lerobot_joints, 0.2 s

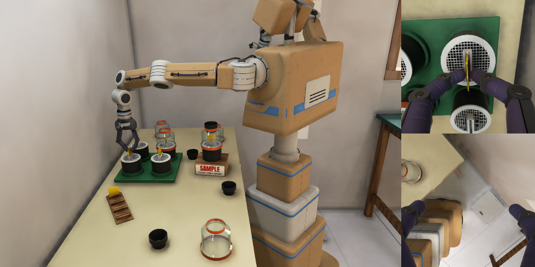R joints 137 44 -106 120 -84 20 -106, 390 -291 1126, 29 -1 -96, 0 -100 1, 107, tips 0 -62 146, 0 61 147. L joints 95 35 -124 33 -74 28 -46, 471 510 898, -1 0 -100, 74 68 0, 5, tips 0 11 145, 0 -11 146. Torso joints 520. Base. Camera -622 1067 1431, 69 -62 -37, -68 -73 -4
{"right_j1.pos": 137.2, "right_j2.pos": 43.9, "right_j3.pos": -106.3, "right_j4.pos": 119.6, "right_j5.pos": -83.8, "right_j6.pos": 19.9, "right_j7.pos": -106.3, "right_grip.pos": 85, "right_thumb_x.pos": 0.0, "right_thumb_y.pos": -62.1, "right_thumb_z.pos": 146.1, "right_index_x.pos": 0.0, "right_index_y.pos": 61.1, "right_index_z.pos": 146.9, "left_j1.pos": 94.6, "left_j2.pos": 35.1, "left_j3.pos": -124.4, "left_j4.pos": 33.2, "left_j5.pos": -73.7, "left_j6.pos": 28.3, "left_j7.pos": -46.2, "left_grip.pos": 4, "left_thumb_x.pos": 0.0, "left_thumb_y.pos": 10.7, "left_thumb_z.pos": 145.2, "left_index_x.pos": 0.0, "left_index_y.pos": -10.5, "left_index_z.pos": 146.0, "t1.pos": 520.3, "forward.pos": 0.0, "left.pos": 0.0, "turn_left.pos": 0.0}

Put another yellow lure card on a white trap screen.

{"right_j1.pos": 137.3, "right_j2.pos": 44.0, "right_j3.pos": -106.3, "right_j4.pos": 119.8, "right_j5.pos": -83.8, "right_j6.pos": 20.0, "right_j7.pos": -106.2, "right_grip.pos": 85, "right_thumb_x.pos": 0.0, "right_thumb_y.pos": -62.0, "right_thumb_z.pos": 146.2, "right_index_x.pos": 0.0, "right_index_y.pos": 61.4, "right_index_z.pos": 146.9, "left_j1.pos": 97.7, "left_j2.pos": 37.3, "left_j3.pos": -122.3, "left_j4.pos": 37.5, "left_j5.pos": -75.8, "left_j6.pos": 25.7, "left_j7.pos": -47.0, "left_grip.pos": 14, "left_thumb_x.pos": 0.0, "left_thumb_y.pos": 16.7, "left_thumb_z.pos": 146.2, "left_index_x.pos": 0.0, "left_index_y.pos": -17.0, "left_index_z.pos": 146.1, "t1.pos": 520.4, "forward.pos": 0.0, "left.pos": 0.0, "turn_left.pos": 0.0}
